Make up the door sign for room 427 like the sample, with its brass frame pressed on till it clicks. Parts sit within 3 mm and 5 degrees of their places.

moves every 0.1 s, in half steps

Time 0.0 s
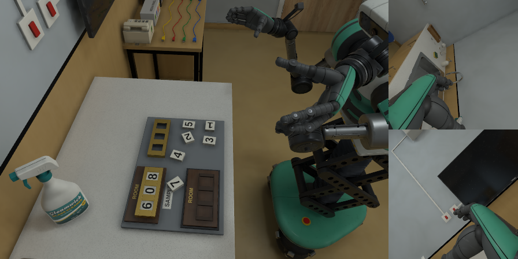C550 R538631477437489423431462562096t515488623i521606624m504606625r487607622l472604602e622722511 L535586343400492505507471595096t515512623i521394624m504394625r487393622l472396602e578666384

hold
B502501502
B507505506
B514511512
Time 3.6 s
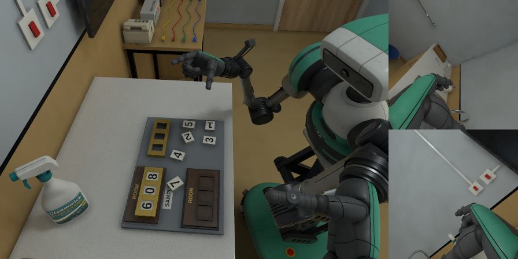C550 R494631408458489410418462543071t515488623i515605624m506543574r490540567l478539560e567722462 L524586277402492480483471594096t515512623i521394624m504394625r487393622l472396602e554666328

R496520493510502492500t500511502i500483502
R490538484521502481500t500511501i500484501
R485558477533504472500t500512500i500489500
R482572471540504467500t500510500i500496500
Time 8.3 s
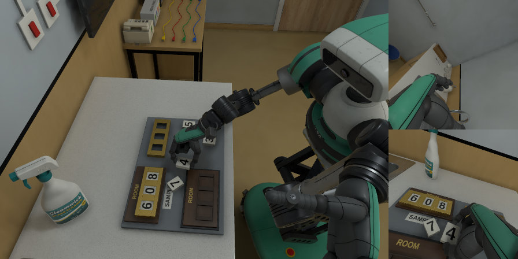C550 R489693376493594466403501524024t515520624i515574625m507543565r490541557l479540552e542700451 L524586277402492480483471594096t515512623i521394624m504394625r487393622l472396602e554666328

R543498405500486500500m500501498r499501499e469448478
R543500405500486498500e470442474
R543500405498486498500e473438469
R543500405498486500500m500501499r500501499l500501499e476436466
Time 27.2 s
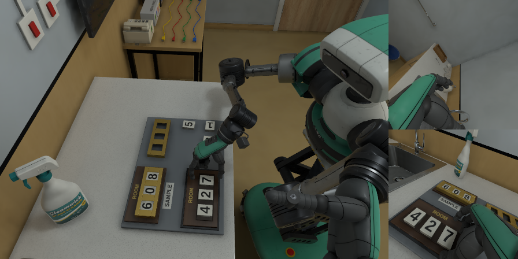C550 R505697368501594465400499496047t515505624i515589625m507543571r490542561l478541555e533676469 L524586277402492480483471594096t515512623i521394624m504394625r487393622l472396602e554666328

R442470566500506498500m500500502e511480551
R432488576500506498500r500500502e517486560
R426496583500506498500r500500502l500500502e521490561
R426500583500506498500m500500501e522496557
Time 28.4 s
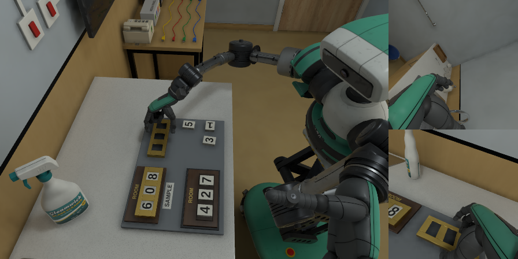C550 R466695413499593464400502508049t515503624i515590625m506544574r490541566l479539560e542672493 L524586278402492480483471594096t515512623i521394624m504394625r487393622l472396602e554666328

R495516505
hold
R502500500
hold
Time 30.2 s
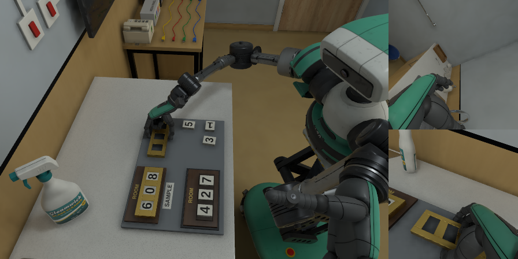C550 R465704413498593465400501509044t515507624i515587625m506544574r490541566l479539560e544675494 L524586277402492480483471594096t515512623i521394624m504394625r487393622l472396602e554666328

R500500500t500507500i500494500m500500499r500500499l500500499
Rt501512499i501489499m500500497r500500497l500500497
Rt501519498i502482498l501500497
Rm500500497r500500497
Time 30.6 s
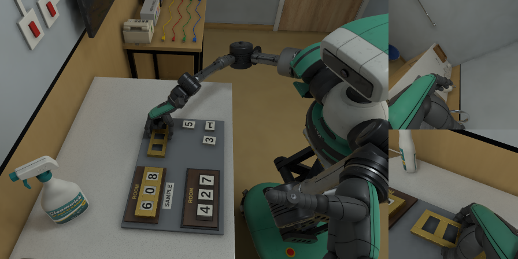C550 R465704413498593465400501509036t515512624i515582625m506544572r490541563l479539557e544675494 L524586277402492480483471594096t515512623i521394624m504394625r487393622l472396602e554666328

Rt501519498i501482498m500500497r500500497l501501498
R500490500m500500497l500500498
R500474500m500500497r500500497l500500498
R508452490m500500497l500500498
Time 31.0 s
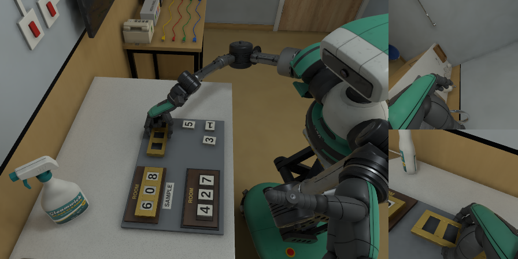C550 R465701413498593465400501509035t515513624i515582625m507544568r491540560l479540555e543674494 L524586277402492480483471594096t515512623i521394624m504394625r487393622l472396602e554666328

R521438473m500500497r499500497l500501498
R536440449
R550462428m500500497r500501498l500501498
R561482413
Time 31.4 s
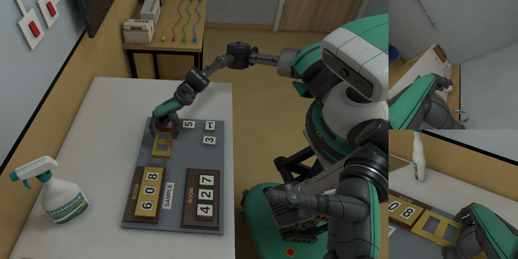C550 R473692402498593465400501509035t515513624i515582625m507544564r490541557l478541552e540672489 L524586277402492480483471594096t515512623i521394624m504394625r487393622l472396602e554666328

R564496408e475498452
R564496408m500501499r499501499l500501499
R565498410
R567498410
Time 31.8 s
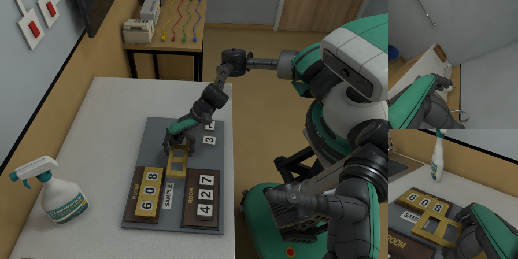C550 R485691383498593465400501509036t515513624i515582625m507545563r490542556l478542551e535672478 L524586277402492480483471594096t515512623i521394624m504394625r487393622l472396602e554666328

R564498408r500501499
R564498408e482496424
R565500410e486494423
R560502418e490496426
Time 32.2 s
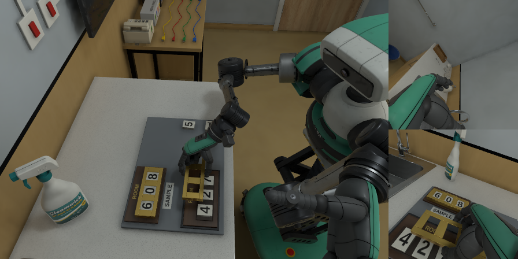C550 R498691364498594465400501509036t515513624i515582625m507545563r490543556l478542551e531672463 L524586277402492480483471594096t515512623i521394624m504394625r487393622l472396602e555666328

R552506427e494500432
R538514447
R520524471
R508522490
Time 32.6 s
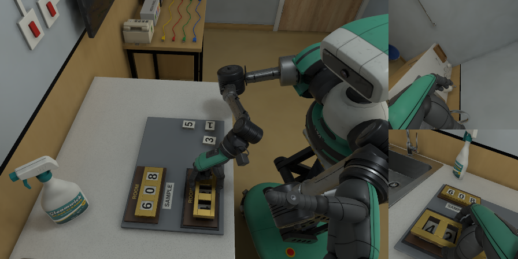C550 R505694355498594465400501509036t515513624i515582625m507545563r490543556l478542551e530673452 L524586277402492480483471594096t515512623i521394624m504394625r487393622l472396602e554666328

R502512500
R500500502498498500500
hold
hold
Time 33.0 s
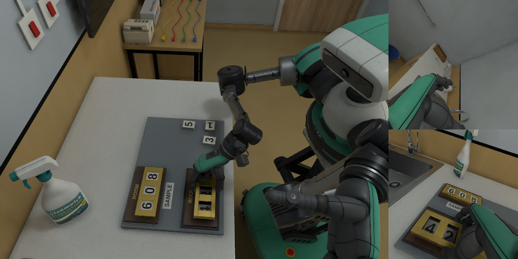C550 R505696355498593464400501508036t515513624i515582625m507545563r490543556l478542551e530674453 L524586277402492480483471594096t515512623i521394624m504394625r487393622l472396602e554666328

R502502500
R502508500500500498500
R502512500
R502512500
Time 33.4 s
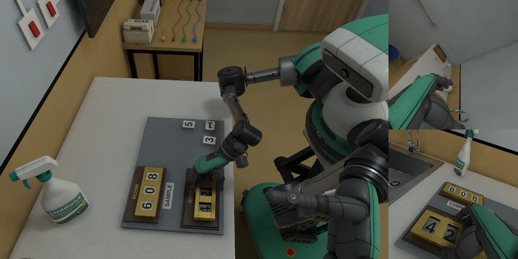C550 R505698355499593464400502508036t515513624i515582625m507545563r490543556l478542551e531675453 L524586277402492480483471594096t515512623i521394624m504394625r487393622l472396602e554666328

R502510500
R502510500
R500508500
R500508500
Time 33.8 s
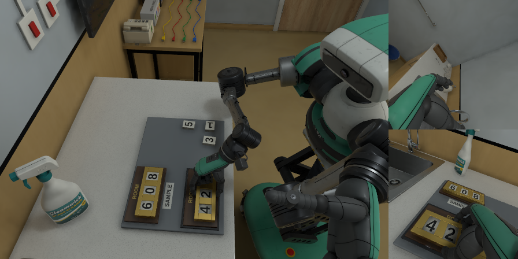C550 R505700355499593464400502508036t515513624i515582625m507545563r490543556l478542551e531676453 L524586277402492480483471594096t515512623i521394624m504394625r487393622l472396602e554666328

hold
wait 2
R500500500t502529494i503471494r500500501
R500502502t504542488i505459488
R500508502t504543487i506458487
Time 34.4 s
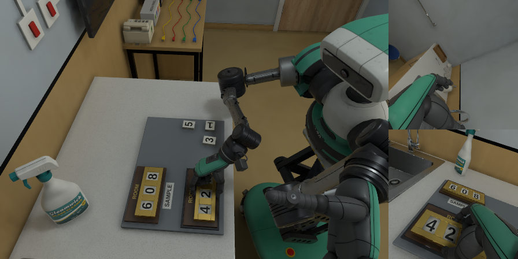C550 R505701355499593464400502508035t515513624i515581625m507545563r490542556l478542551e531676453 L524586277402492480483471594096t515512623i521394624m504394625r487393622l472396602e554666328

R500512502t504544486i506457486r500501500
R502516498500498500500r500501499
R501520494
R500524498
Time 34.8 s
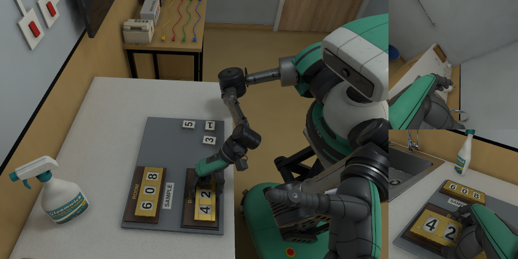C550 R505701355498593463400502508034t516514624i524582626m507545563r490543556l478542551e531677454 L524586278402492480483471594096t515512623i521394624m504394625r487393622l472396602e554666328

R500528500t505543486i497456485
R500528500t503543486
hold
R498520502
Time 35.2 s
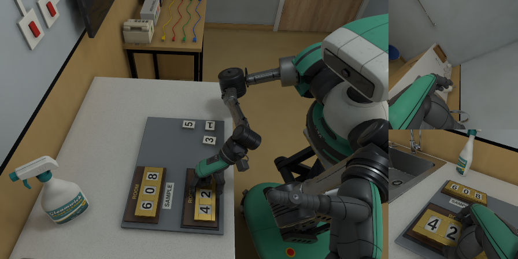C550 R505702354498593462400501506034t514515624i514583625m507545563r490543556l478542551e531678454 L524586277402492480483471594096t515512623i521394624m504394625r487393622l472396602e555667328

R499512504
R499504504e498492498
R499496504
R499492506
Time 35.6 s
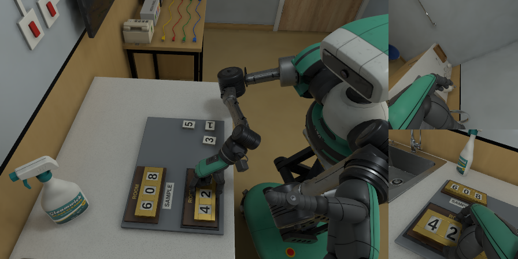C550 R505701354500593464400502506034t513515624i513583625m507545563r490543556l478542551e531676454 L524586277402492480483471594096t515512623i521394624m504394625r487393622l472396602e554667328

R499490506
R499490506
hold
hold
hold
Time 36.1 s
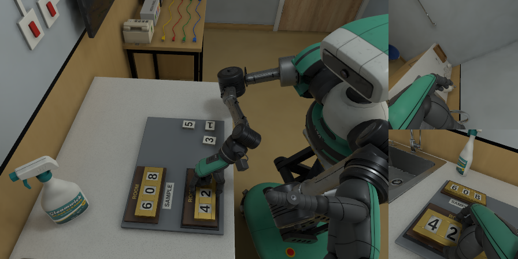C550 R505701354499593464400502506034t513515624i513583625m507545563r490543556l478542551e531676453 L524586277402492480483471594096t515512623i521394624m504394625r487393622l472396602e554666328

R499500506t505533492i506466493
R499504506t502512499i502488500
Rt500499500i499501500
Ri497501500
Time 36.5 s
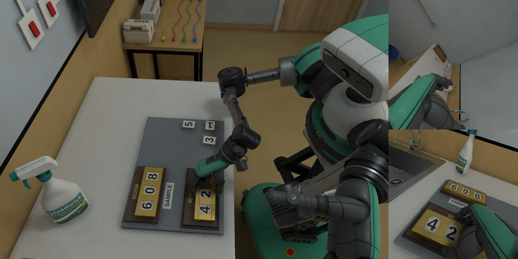C550 R505701354499593464400502507036t514513624i515584625m507545563r490543556l478542551e531676454 L524586277402492480483471594096t515512623i521394624m504394625r487393622l472396602e554666328

Rt499499499i498502499
R500494502t499499500i499502500
R500480500t499495500i500505500m500500502r500499501l500499501
R500460500t501487500i501510500m500499506r500500503l500500503
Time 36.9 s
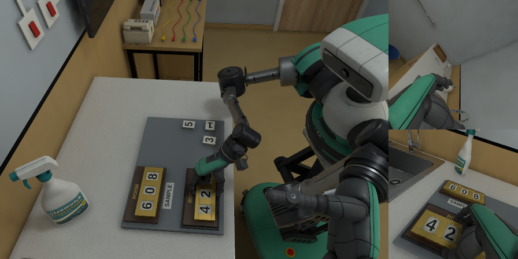C550 R505701355499593464400502508040t513511624i513587625m507545563r490543556l478542551e531676453 L524586278402492480483471594096t515512623i521394624m504394625r487393622l472396602e554666328

R500434500t502489500i502508500m500500506r500499505l500499504
R502414500t502494500i502503500m500500506r500497505l501497504
R503396503t501500500i501498500m500500505r500498505l501498505e492446483
R508394507m500499504r500499504e493442487
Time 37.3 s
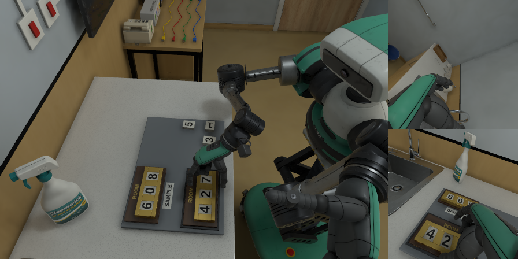C550 R505684355499593464400502508053t515500624i515594625m507544571r490540562l479539556e529668451 L524586277402492480483471594096t515512623i521394624m504394625r487393622l472396602e554666328

R516406515i500498500
R523430522m500500502r500500502l500500502
R524460528
R524486528r500500501e499486523
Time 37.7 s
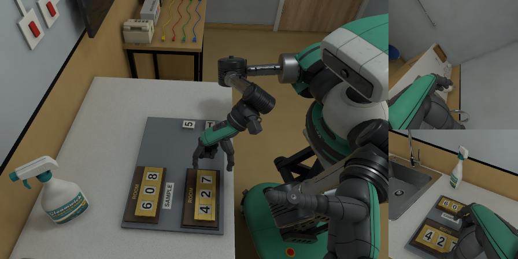C550 R509669359499593464400502508051t515501624i515592625m507544574r490540565l478539559e529661451 L524586277402492480483471594096t515512623i521394624m504394625r487393622l472396602e554666328

R516498517e500488518
hold
R502500500
hold
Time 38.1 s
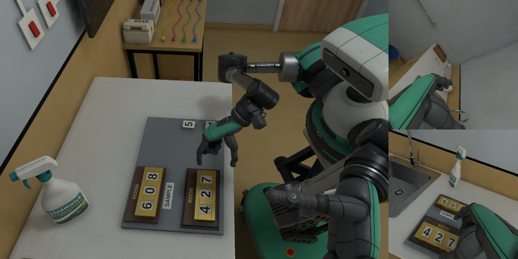C550 R511668361499593464400502508051t515501624i515592625m507544574r490540566l478539560e529660453 L524586278402492480483471594096t515512623i521394624m504394625r487393622l472396602e555666328

hold
hold
hold
hold
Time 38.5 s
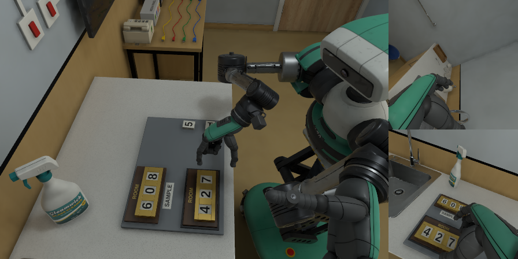C550 R511668361499593464400502508051t515501624i515592625m507544574r490540566l478539560e529660453 L524586277402492480483471594096t515512623i521394624m504394625r487393622l472396602e555666328

hold
hold
hold
hold
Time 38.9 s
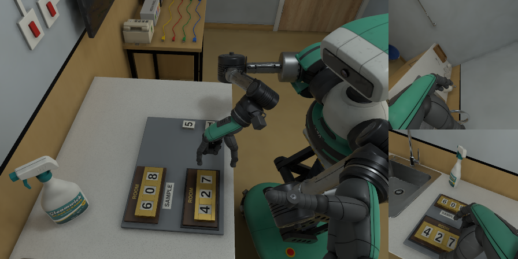C550 R511668361499593464400502508051t515501624i515592625m507544574r490540566l478539560e529660453 L524586277402492480483471594096t515512623i521394624m504394625r487393622l472396602e555666328

done
